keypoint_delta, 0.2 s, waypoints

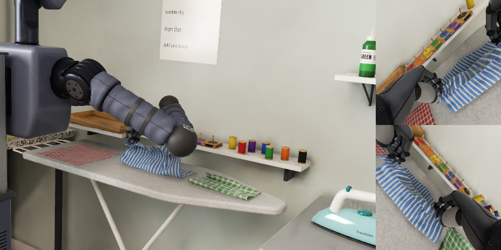R -32 431 1655, 0 100 1, 30 -1 95, 0, tips 16 56 118, 28 58 125, 4 58 125, -12 52 122, -28 55 109. L -199 431 1787, 0 100 0, -68 0 -74, 0, tips 19 -47 122, 23 -59 126, 4 -48 121, -13 -50 122, -28 -52 109. Base. Camera 1403, 1 19 98, 100 -7 0

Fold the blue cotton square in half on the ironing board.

R501503500t504522485i491478490m501489495r500500500l500500500 L502503500t502468480i496525489m500504498r500500500 B500500500
